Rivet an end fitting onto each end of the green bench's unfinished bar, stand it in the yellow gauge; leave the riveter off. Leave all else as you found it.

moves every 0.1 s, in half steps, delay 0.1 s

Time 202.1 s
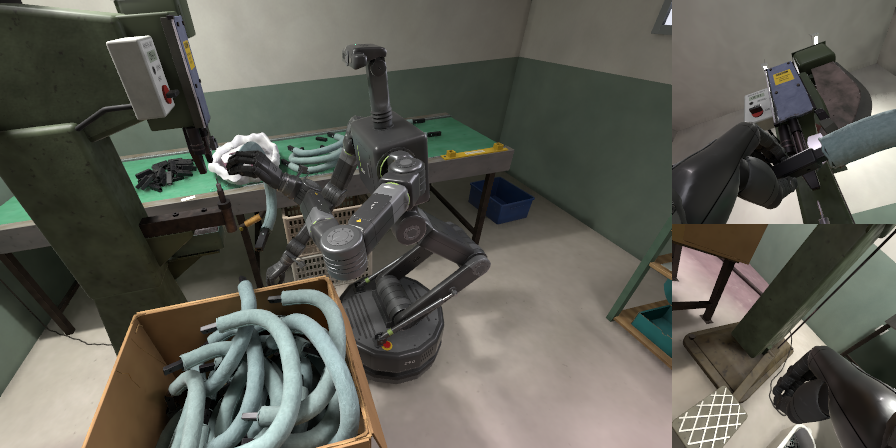C535 R412773513485598491416483449000t515541624i521551626m504550625r487551622l472553610e487683570 L422594460401507512508598516015t515469624i518440624m503438625r488436622l472442609e497610384

Lt504456476r501509497e491426509
Le490440513
hold
L502496500
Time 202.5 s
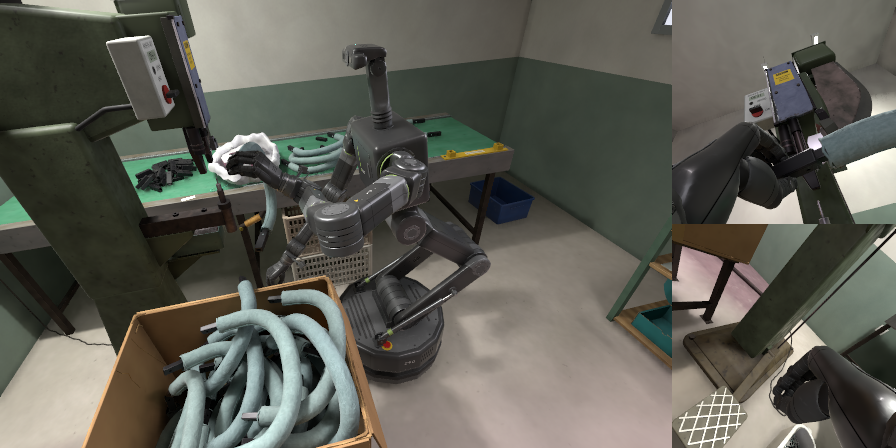C535 R412773513485598491416483449000t515541624i521551626m504550625r487551622l472553610e487683570 L422594460401507512508598516015t515469624i518441624m503438625r488436622l472442609e496598385

hold
hold
hold
hold
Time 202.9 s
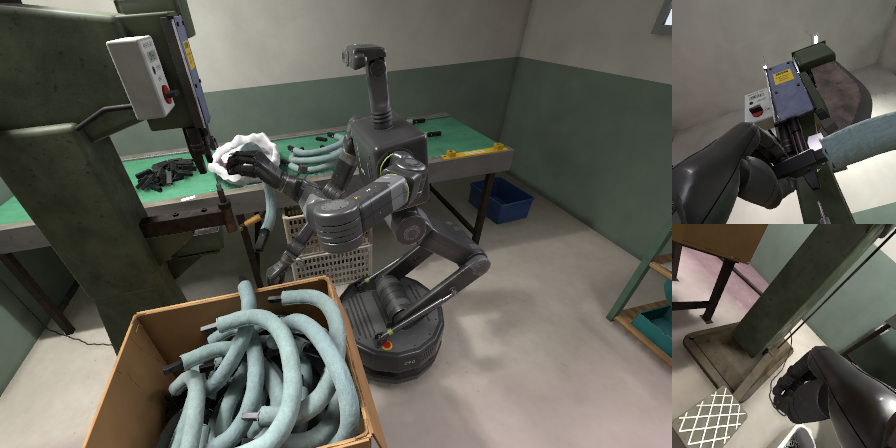C535 R412773513485598491416483449000t515541624i521551626m504550625r487551622l472553610e487683570 L422594460401507512509598516015t515469624i518441624m503438625r488436622l472442609e496598385

R502500500
R502506500e498506500
R502512500e498514502 L502496500
R502516500e501522504 Le496508497
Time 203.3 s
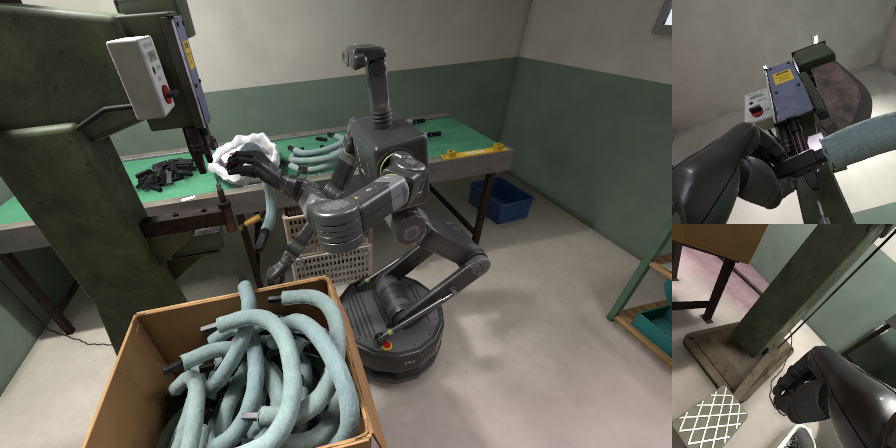C535 R412775513485598491416483449000t515541624i521551626m504550625r487551622l472553610e487684570 L422594460401507512509598516015t515469624i518441624m503438625r488436622l472442609e496599385

R502518500e503528505 L504492503e496508497
R504524501500500498500e503532505 Le495514495
R502528502e503538505 Le495518495
R500532500e503544507 Le495522495
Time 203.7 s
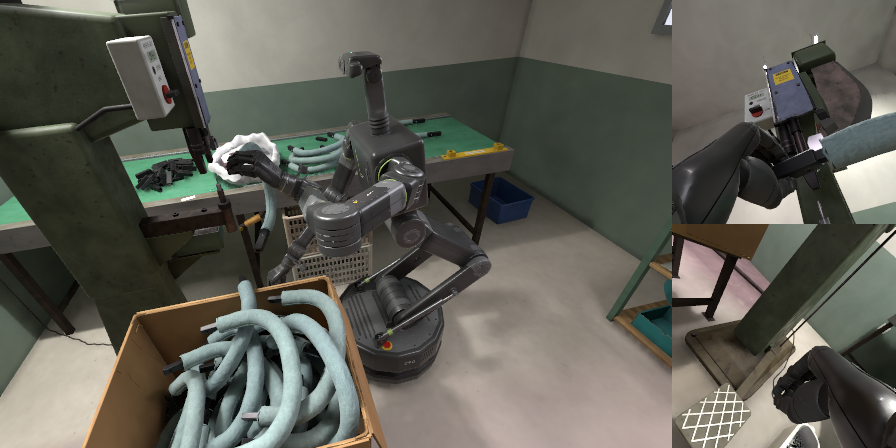C535 R413780513486599491416484449000t515541624i521551626m504550625r487551622l472553610e487691571 L422594460401507512509598516015t515469624i518441624m503438625r488436622l472442609e495602384

R502536502e505550509 Lt503455476i502518493e493524495
R502540500e505554509 L504494503502500502500e491526495
R502540502e505556509 Le491526495
R500542500e505558507 L504494501e491528495
